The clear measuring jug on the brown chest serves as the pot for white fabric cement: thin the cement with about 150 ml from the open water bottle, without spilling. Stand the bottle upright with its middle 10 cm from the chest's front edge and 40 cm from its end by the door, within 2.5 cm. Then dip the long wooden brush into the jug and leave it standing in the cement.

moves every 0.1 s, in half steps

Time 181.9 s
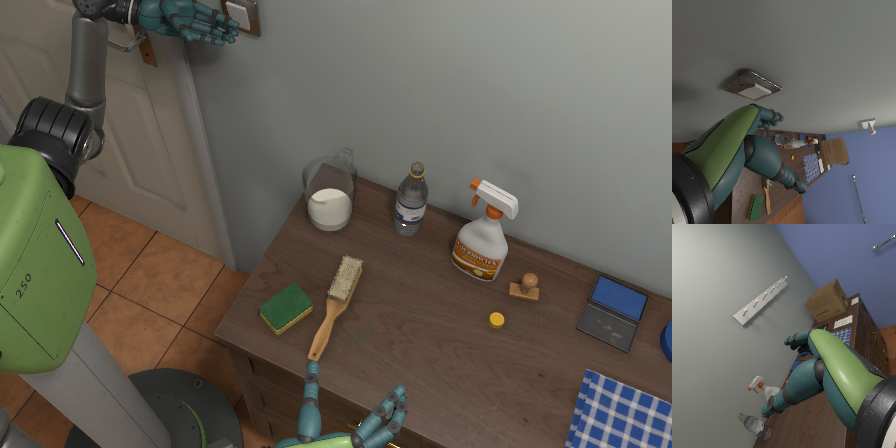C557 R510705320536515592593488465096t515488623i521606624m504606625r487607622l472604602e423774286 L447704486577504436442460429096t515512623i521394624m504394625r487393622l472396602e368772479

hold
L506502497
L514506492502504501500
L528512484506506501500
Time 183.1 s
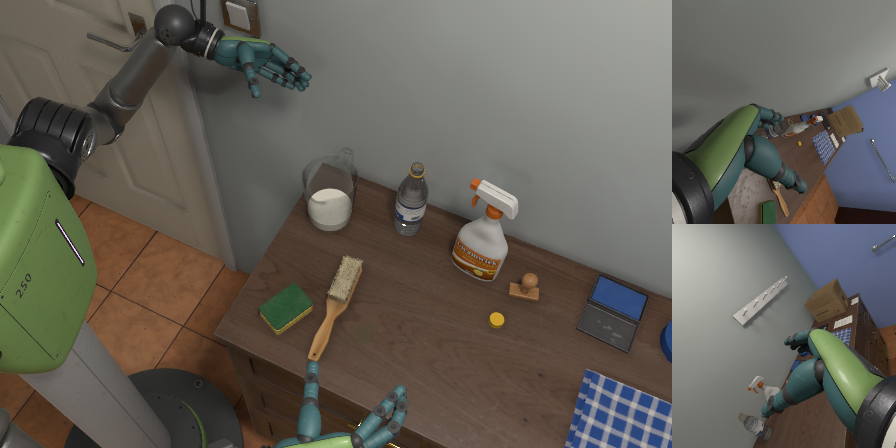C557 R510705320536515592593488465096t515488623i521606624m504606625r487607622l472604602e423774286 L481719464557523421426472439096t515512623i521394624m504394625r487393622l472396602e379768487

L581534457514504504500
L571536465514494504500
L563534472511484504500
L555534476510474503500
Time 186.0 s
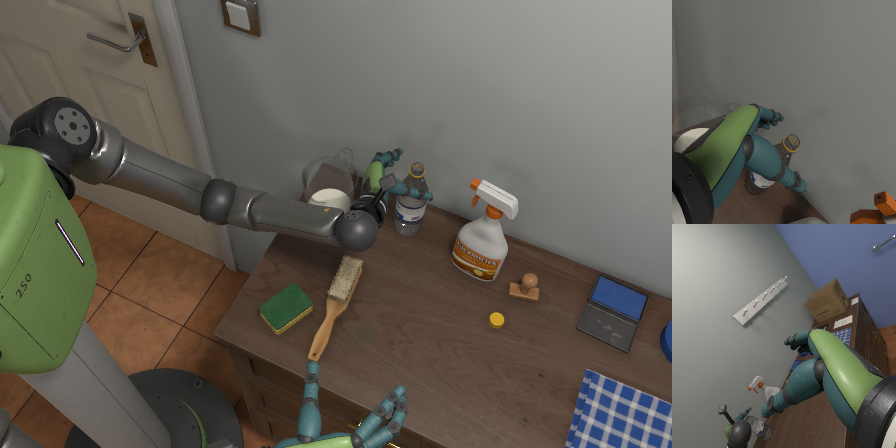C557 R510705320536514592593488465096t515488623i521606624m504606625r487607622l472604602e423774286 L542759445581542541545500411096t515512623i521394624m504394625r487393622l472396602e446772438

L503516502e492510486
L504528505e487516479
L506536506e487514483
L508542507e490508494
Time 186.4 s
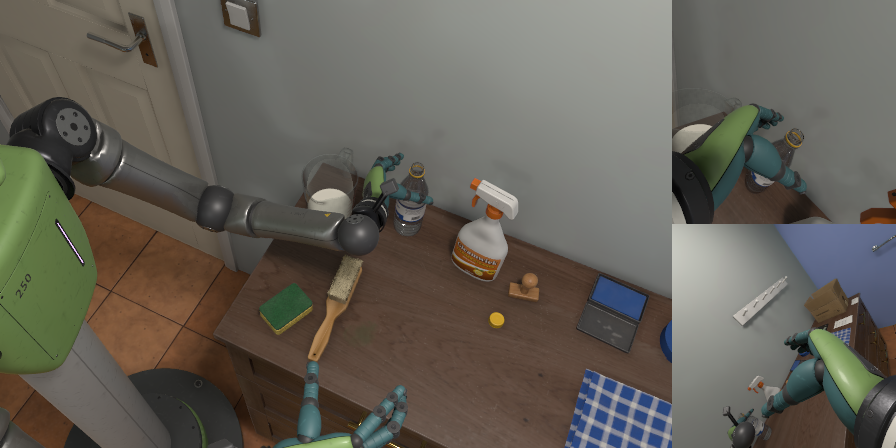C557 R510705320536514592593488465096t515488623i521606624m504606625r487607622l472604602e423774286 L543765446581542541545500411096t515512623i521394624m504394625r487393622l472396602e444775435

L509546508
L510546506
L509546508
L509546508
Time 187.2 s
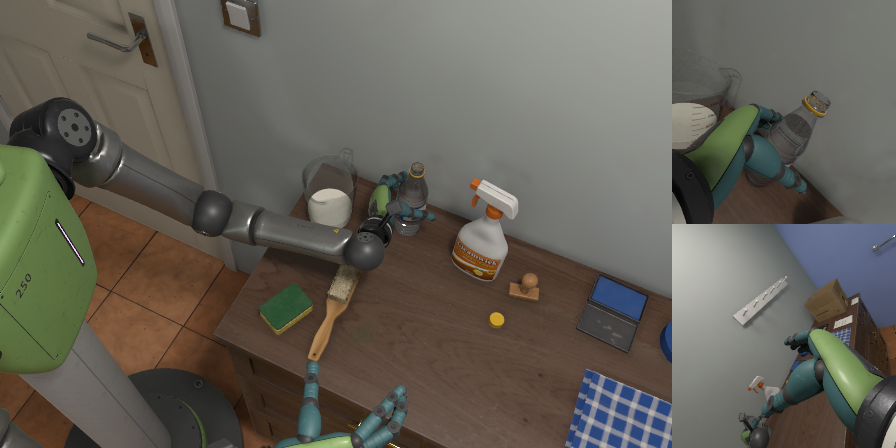C557 R510705320536515592593488465096t515488623i521606624m504606625r487607622l472604602e423774286 L547785449581542541545500411096t515512623i521394624m504394625r487393622l472396602e442777434

L505518503
L502508501
hold
L500500500
hold
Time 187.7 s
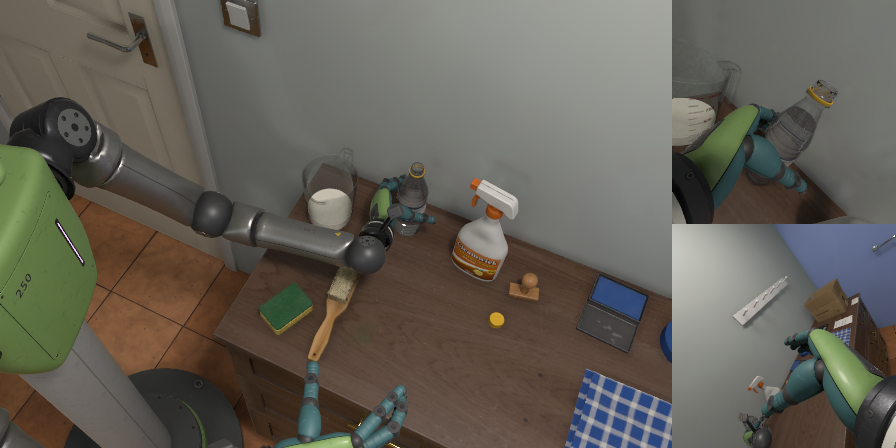C557 R510705320536514592593488465096t515488623i521606624m504606625r487607622l472604602e423774286 L548787450581542541545500411096t515512623i521394624m504394625r487393622l472396602e442777433

Lt500498501i500502501m500503500r500503500l500502501
Lt500496501i500505501m500505500r500505500l500503502
Lt500496501m500505500r500505500
Lt500494501i500506500m500505500r500505500
Lt500494500i500505500m500505500r500505500l500503502
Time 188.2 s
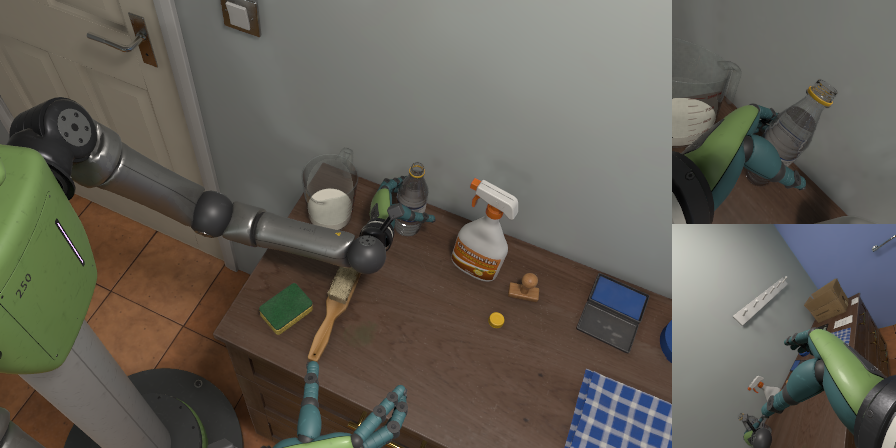C557 R510705320536514592593488465096t515488623i521606624m504606625r487607622l472604602e423774286 L548787450581542541545500411092t515507624i521400625m504399625r488399622l472398604e442777433

Lt500495500i500505500m500505500r500505500l500504502
Lt500496500i500506500m500505500r500505500
Lt500495500i500505500m500505500r500505500l500502501
Lt500495500i500505500m500505500r500505500l500502501
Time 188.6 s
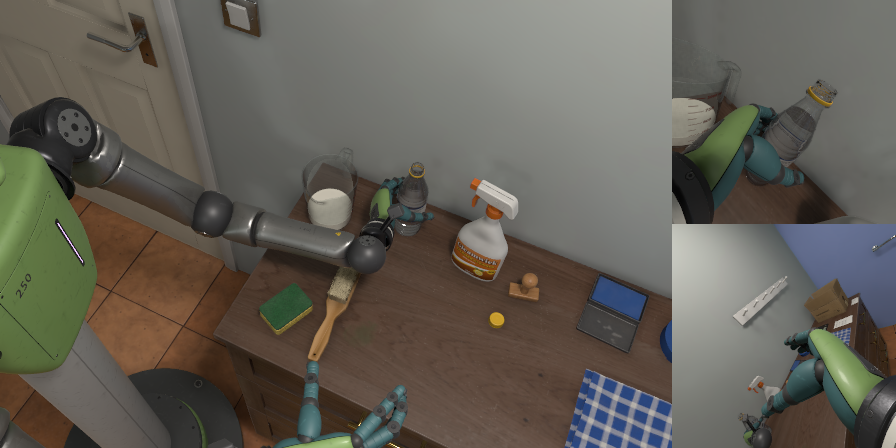C557 R510705320536514592593488465096t515488623i521606624m504606625r487607622l472604602e423774286 L548787450581542541545500411079t515501624i521408625m504406625r488405622l472402606e442777433

Lt500495500i500505500m500505500r500505500l500502501
Lt500495500i500505500m500505500r500505500l500503501
Lt500495500i500505500m500505500r500505500l500504502
Lt500495500i500505500m500505500r500505500
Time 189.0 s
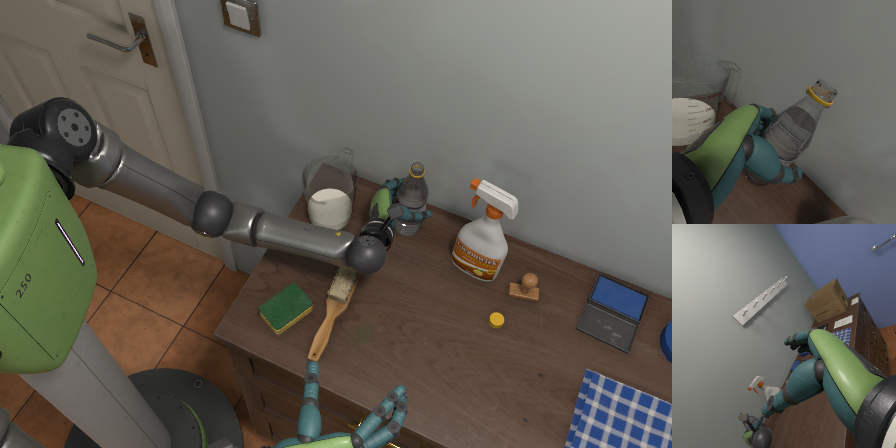C557 R510705320536514592593488465096t515488623i521606624m504606625r487607622l472604602e423774286 L548787450581542541545500411067t515495624i521414625m504412625r488412622l472406607e442777433

Lt500496500i500505500m500505500r500505500l500504502
Lt500496500i500505500m500505500r500505500l500509501
Lt500496500i500505500m500505500r499500500l500504501
Lt500496500i500505500m500505500r500499500l500505500
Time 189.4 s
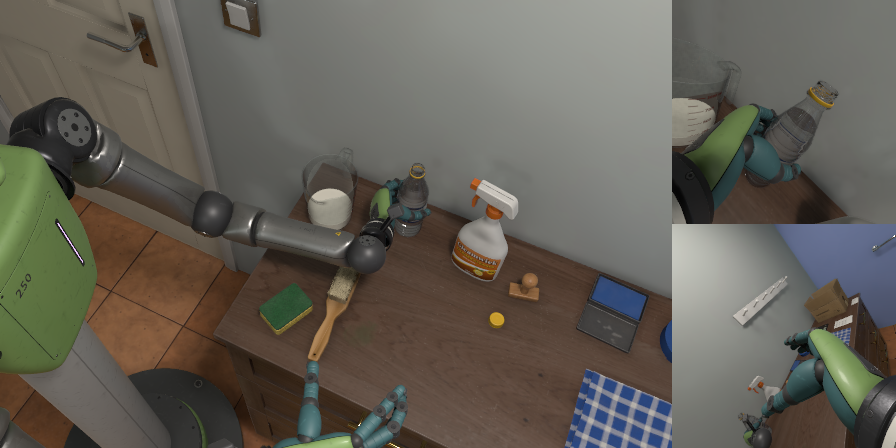C557 R510705320536514592593488465096t515488623i521606624m504606625r487607622l472604602e423774286 L548787450581542541545500411056t515490624i521420625m504417625r487416622l472414609e442777433

Lt500496500i500505500m500501500l500505500
Lt500499500i500501500r501500500l500507500
Lt500490499i500504499m500503499r500501500l500507500
Lt501480498i500509499m500506499r500503500
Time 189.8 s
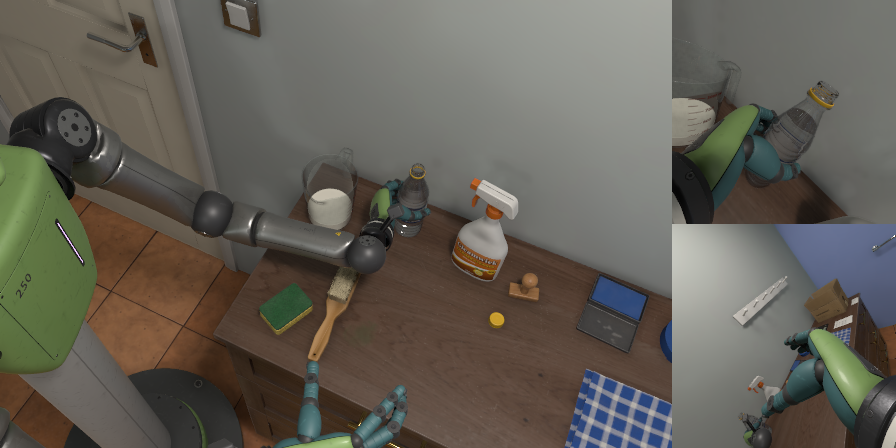C557 R510705320536514592593488465096t515488623i521606624m504606625r487607622l472604602e423774286 L548787450581542541545500411053t515489624i521422625m504418625r488415622l472420609e442777433

Lt501473495i500513498m500508498r500503500
Lt501475496m500507499r500503500
Lt501475495i499515498m500510499r500504500l500502500
hold
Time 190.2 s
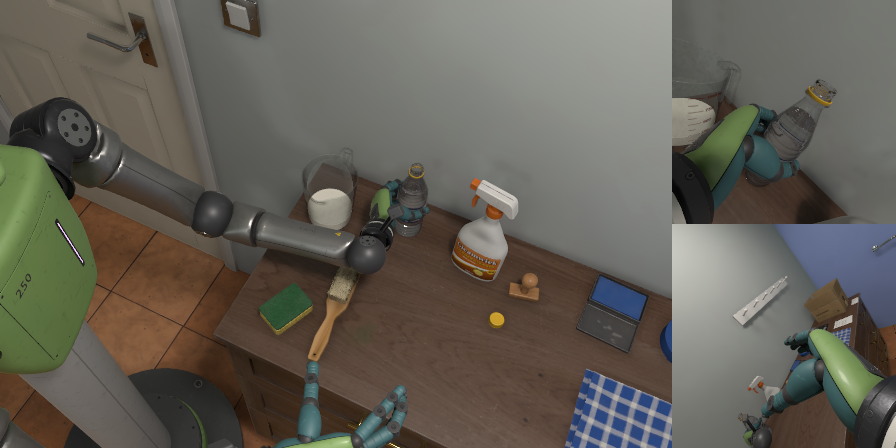C557 R510705320536514592593488465096t515488623i521606624m504606625r487607622l472604602e423774286 L548787450581542541545500411048t516485624i521423625m504420625r488417622l472422609e442777433

hold
Lr500503500l501502500
hold
L500496500
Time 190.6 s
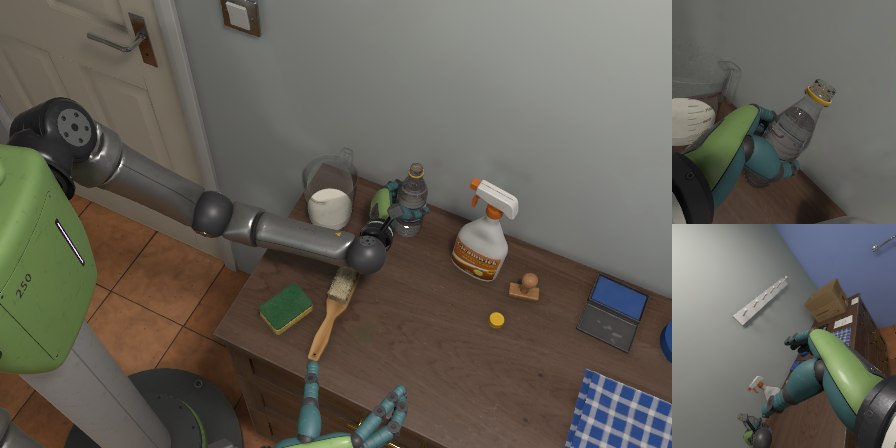C557 R510705320536514592593488465096t515488623i521606624m504606625r487607622l472604602e423774286 L548787450581542541545500411047t516484624i520424625m504421625r487418622l472423609e442777433

L498490499
L496480495496502500500t500475495i500515497m500510498r500504499l500503500
L492474486494504499500t501476494i500513497l501502500
L485468475489508498500e489506507
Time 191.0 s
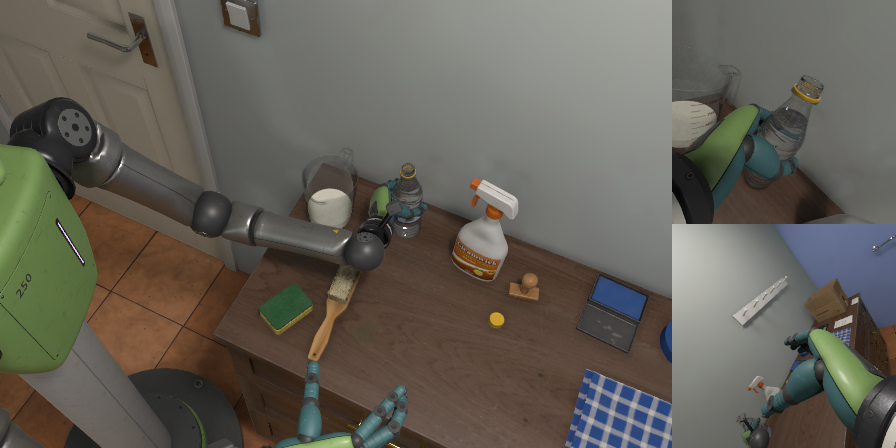C557 R510705320536515592593488465096t515488623i521606624m504606625r487607622l472604602e423774286 L547784448582543539544498410038t516480624i520429624m504425625r487420621l471422609e441777433

L478464462484512500500m500507498r500503500l501502500
L471466451479516500500
L464472438475520499500
L460476433472522500500
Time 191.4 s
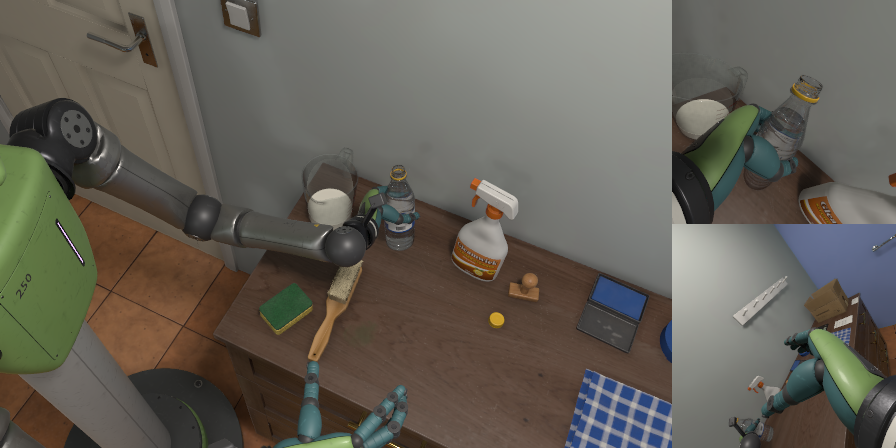C557 R510705320536514592593488465096t515488623i521606624m504606625r487607622l472604602e423774286 L541778437585547522533484407038t516480624i520429624m504425625r487420622l471422609e436781433

L458476429471522502500e471518486
L456478428471522502500e474516485
L459478430470522499500e473516482
L456480436470522499500
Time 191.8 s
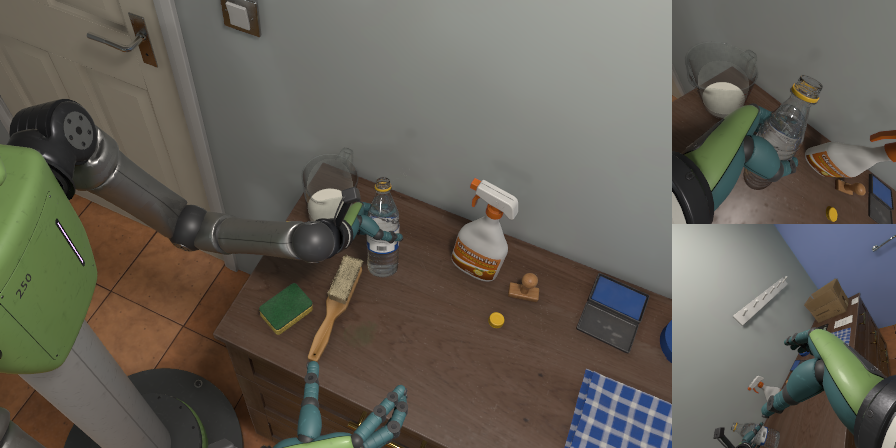C557 R510705320536514592593488465096t515488623i521606624m504606625r487607622l472604602e423774286 L532773421587549497517464408038t516480624i520429624m504425625r487420622l471422609e429785429

L453484445469522501500
L445490463470522499500e458518508
L438498487472522500500e454516552
L429506515474522501500e440514576
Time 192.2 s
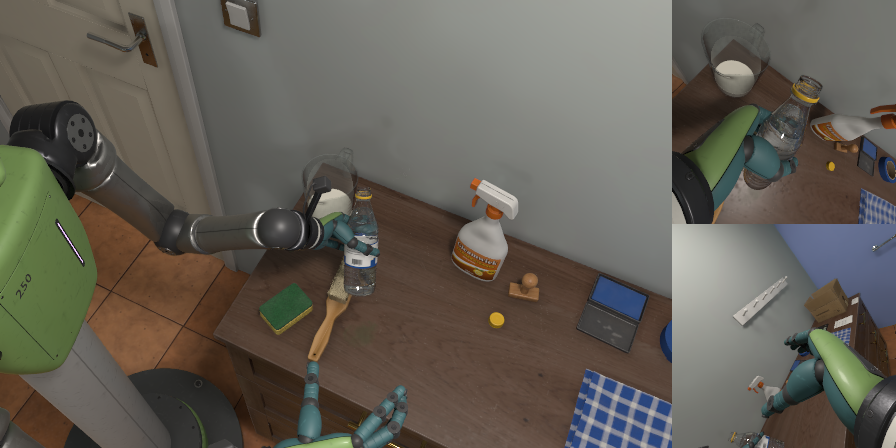C557 R510705319536514592593488465096t515488623i521606624m504606625r487607622l472604602e423774286 L520771412585545473503445416038t516480624i520429624m504425625r487420622l471422609e421788432

L421514533474522501500e417516572
L418518545474520501500e397514563
L420520551476518502500e391508557
L430516545479516500500e400500549
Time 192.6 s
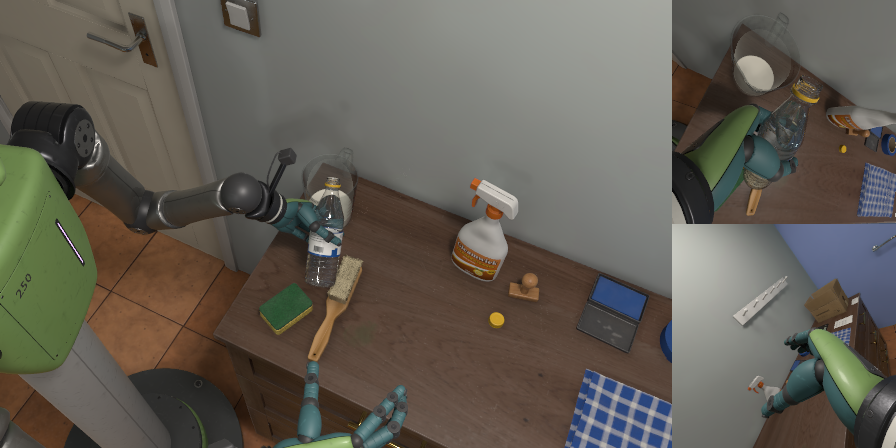C557 R510705320536514592593488465096t515488623i521606624m504606625r487607622l472604602e423774286 L503774420579538452491430429038t516480624i520429624m504425625r487420622l471422609e400791446

L444512537484512500500e415494539
L462508526488508500500
L474506517493506500500
hold
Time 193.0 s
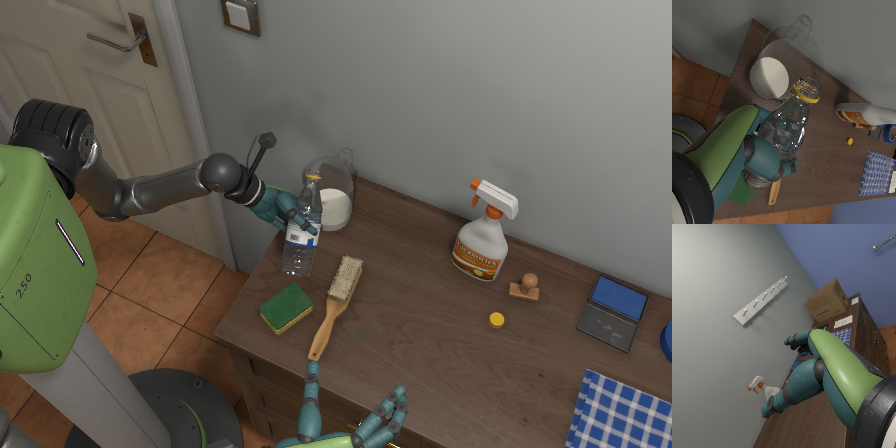C557 R510705320536514592593488465096t515488623i521606624m504606625r487607622l472604602e423774286 L493776425576533443485424436038t516480623i520429624m504425625r487420622l471422609e385790452

L496500502499500502500
hold
hold
hold
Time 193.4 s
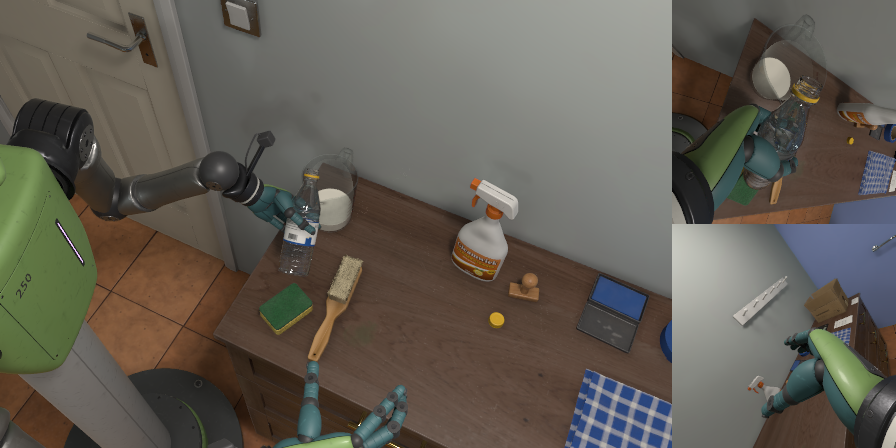C557 R510705320536515592593488465096t515488623i521606624m504606625r487607622l472604602e423774286 L493777426575533443486424437038t516480623i520429624m504425625r487420622l471421609e384790452

hold
L500498500499500502500
hold
hold
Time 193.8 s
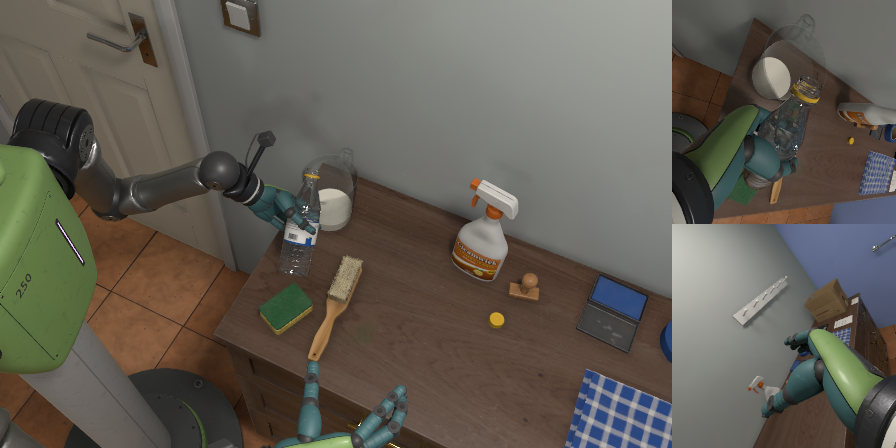C557 R510705320536515592593488465096t515488623i521606624m504606625r487607622l472604602e423774286 L493777426575533443486424437038t516480623i520429624m504425625r487420622l471421609e385790452

hold
hold
hold
hold
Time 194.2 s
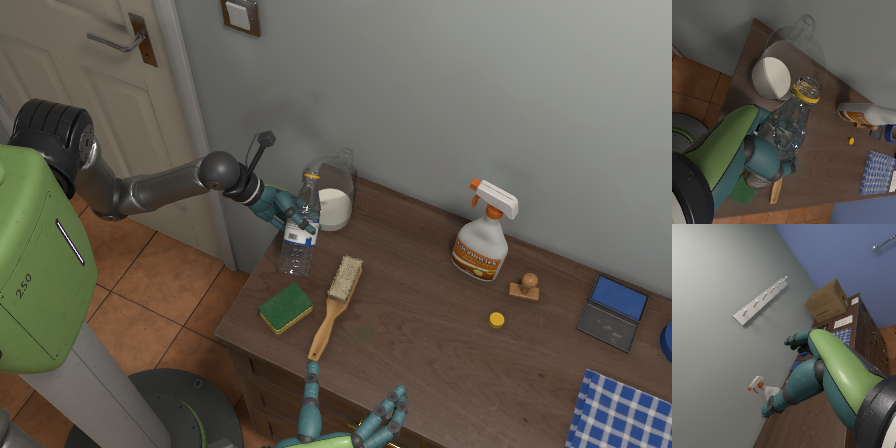C557 R510705320536515592593488465096t515488623i521606624m504606625r487607622l472604602e423774286 L493777426575533443486424437038t516480623i520429624m504425625r487420622l471421609e385790452

hold
L503494499493502505500
L505488499485504510500
L510484499479504513500
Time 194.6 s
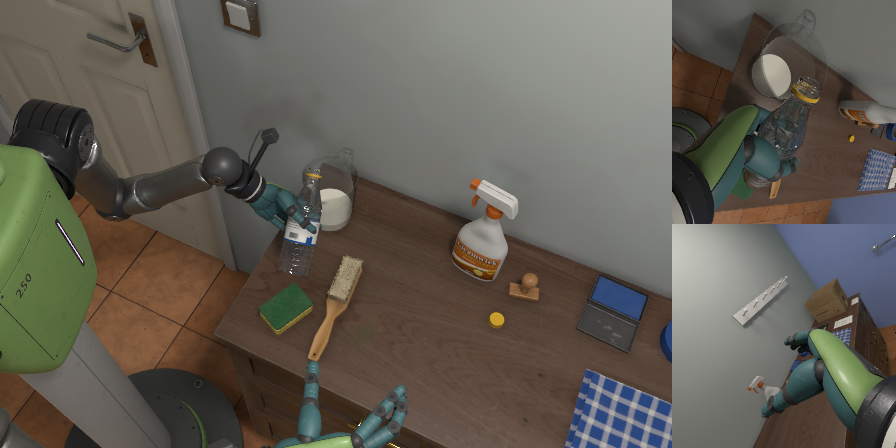C557 R510705320536515592593488465096t515488623i521606624m504606625r487607622l472604602e423774286 L493776425573532440488420441038t516480623i520429624m504425625r487420622l471421609e388790452

L513482498472506516500e546498504
L511480497472506516500
L508482498476504514500
L504488498481502510500
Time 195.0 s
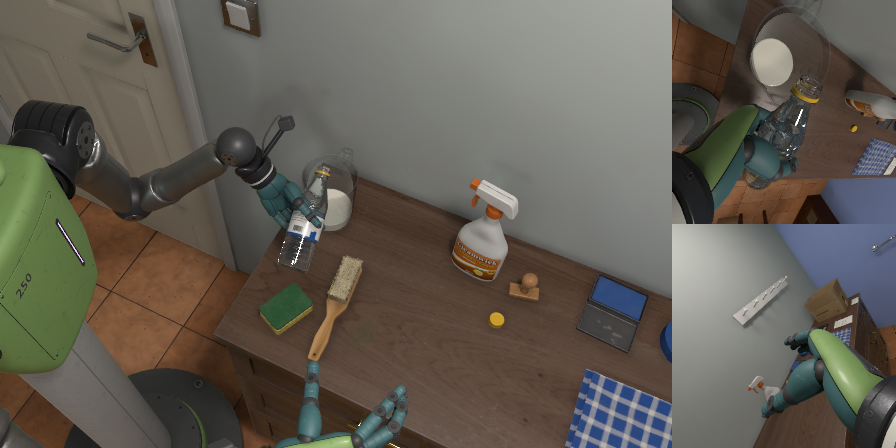C557 R510705320536515592593488465096t515488623i521606624m504606625r487607622l472604602e423774286 L496772425568527432495409458038t516480623i520429624m504425625r487420622l471421609e396790452

L503492499485500505500
L500492500488500505500
L500494500491500504500
L500496500493500505500
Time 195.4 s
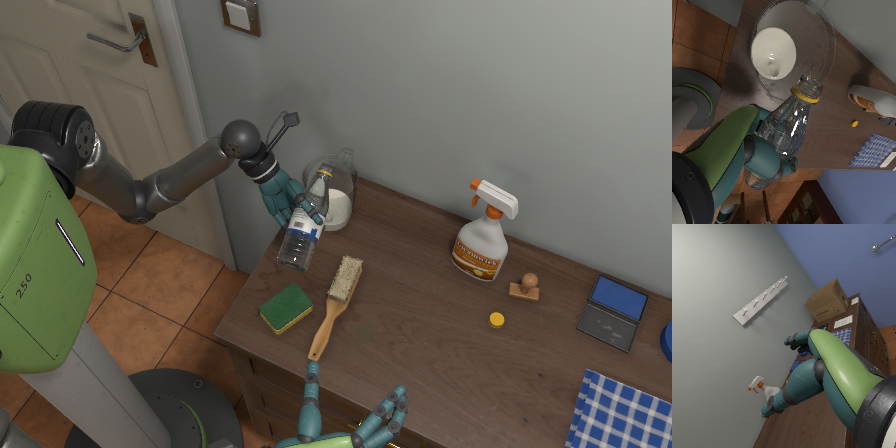C557 R510705320536515592593488465096t515488623i521606624m504606625r487607622l472604602e423774286 L496770424567523429498406467038t516480623i520429624m504425625r487420622l471421609e398790450

L498496499494500503500
L498496499495500501500
L500498500496500502500
L500498500496500502500
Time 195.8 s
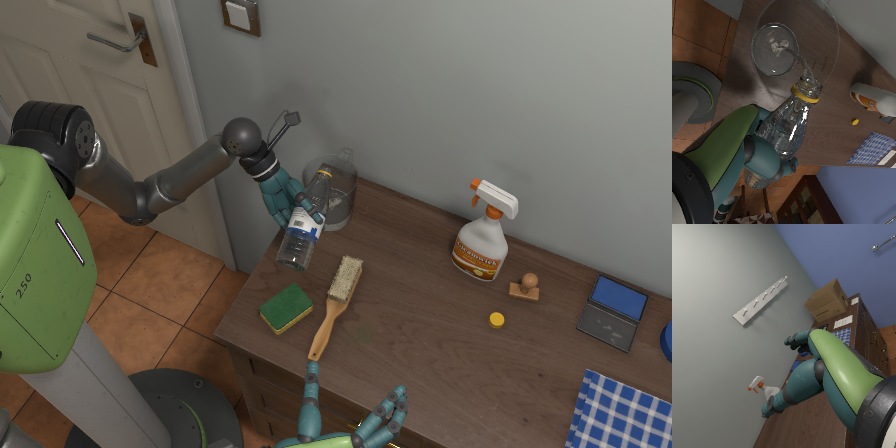C557 R510705320536514592593488465096t515488623i521606624m504606625r487607622l472604602e423774286 L496770424567521429500404471038t516480623i520429624m504425625r487420622l471421609e399790449

L500496500496500502500
L500496500496500502500
L500496500496500502500
hold
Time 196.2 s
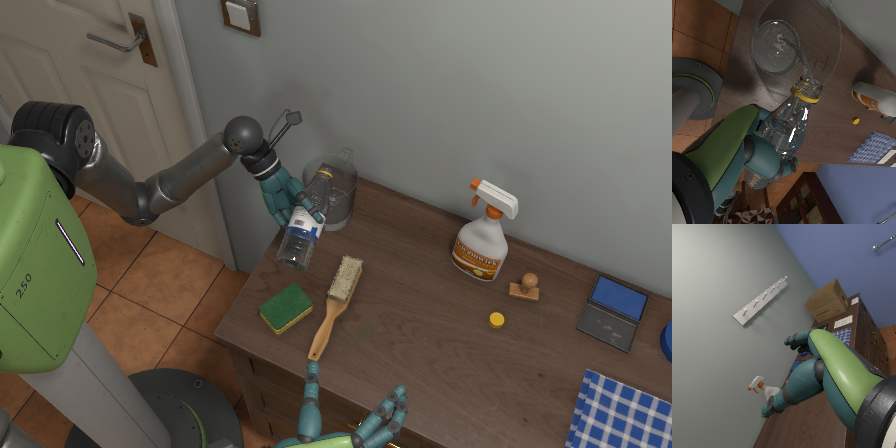C557 R510705320536515592593488465096t515488623i521606624m504606625r487607622l472604602e423774286 L496770424566520428501404474038t516480623i520429624m504425625r487420622l471421609e400790449

L500498500497500501500
L500498500496500500500
L498498499496500502500
L498498499496500502500
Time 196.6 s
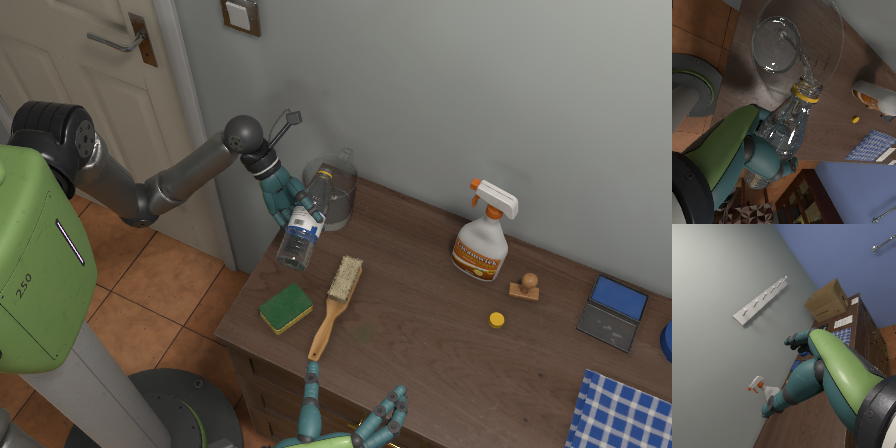C557 R510705320536515592593488465096t515488623i521606624m504606625r487607622l472604602e423774286 L496769424566519428501403476038t516480623i520429624m504425625r487420622l471421609e400791448

L500496500
L500496500497500501500
L500498500496500502500
L500498500
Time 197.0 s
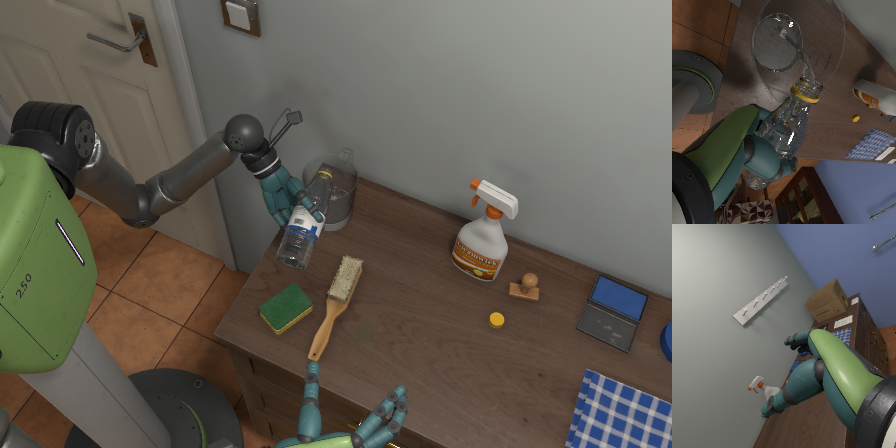C557 R510705320536515592593488465096t515488623i521606624m504606625r487607622l472604602e423774286 L496769424566518427502402478038t516480623i520429624m504425625r487420622l471421609e400791448

L500498500497500501500
L500498500497500501500
L499498502
L500498500499500502500
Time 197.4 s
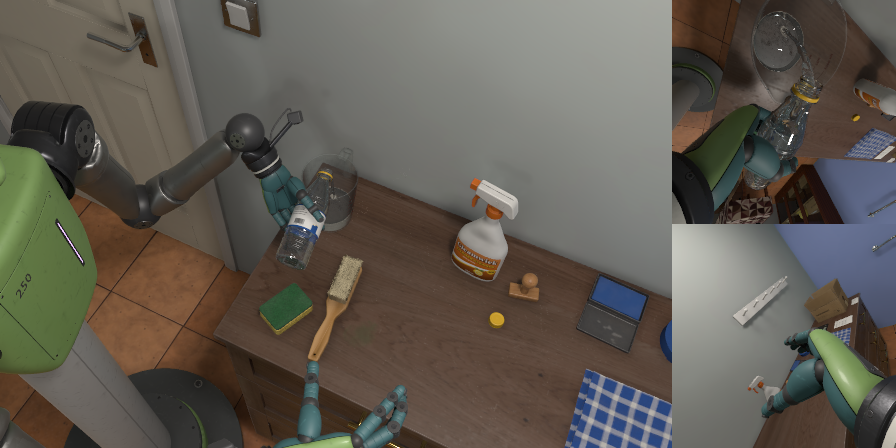C557 R510705320536515592593488465096t515488623i521606624m504606625r487607622l472604602e423774286 L496769424566517427502402480038t516480623i520429624m504425625r487420622l471421609e400791448

L500498500
L500498500499500502500
hold
hold
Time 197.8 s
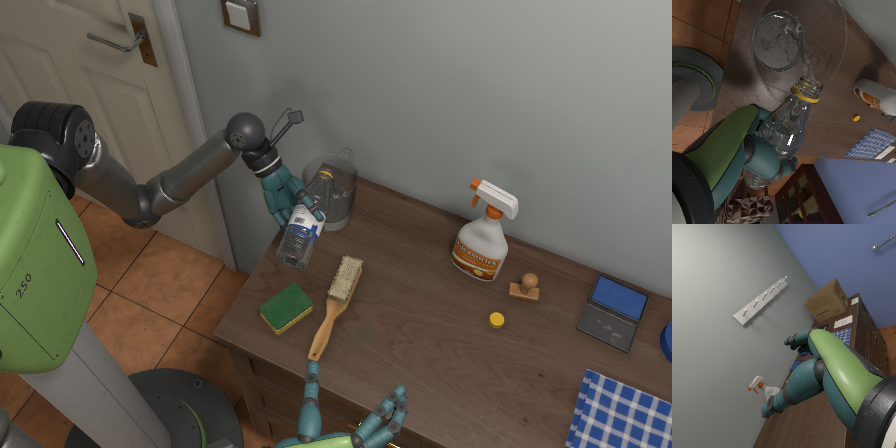C557 R510705320536515592593488465096t515488623i521606624m504606625r487607622l472604602e423774286 L496769424566517427503402480038t516480623i520429624m504425625r487420622l471421609e401791448

hold
hold
hold
L498498499497500501500
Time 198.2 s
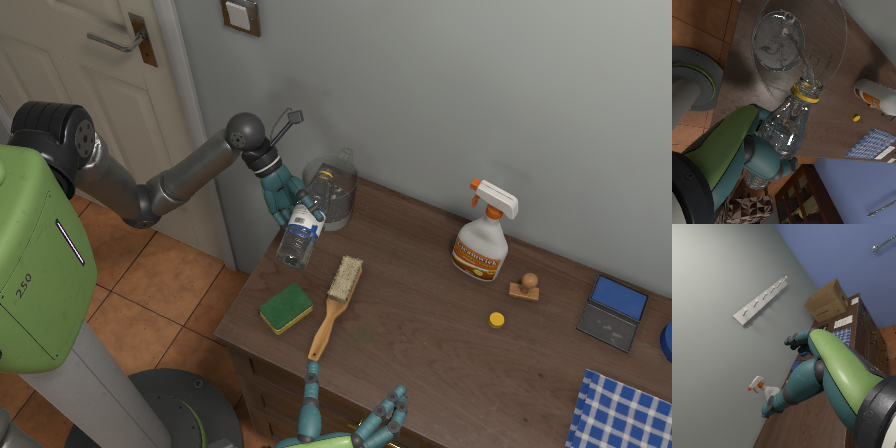C557 R510705320536515592593488465096t515488623i521606624m504606625r487607622l472604602e423774286 L496769424566517427503402480038t516480623i520429624m504425625r487420622l471421609e401791448

hold
L500498500497500501500
L500498500496500502500
hold
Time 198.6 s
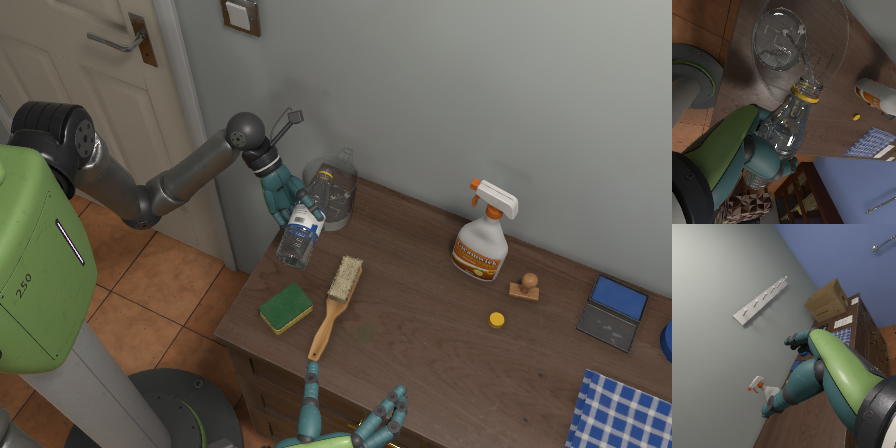C557 R510705320536515592593488465096t515488623i521606624m504606625r487607622l472604602e423774286 L496769424566515426503402482038t516480623i520429624m504425625r487420622l471421609e401791447

L500496500497500501500
L500496500497500501500
hold
L500498500497500501500
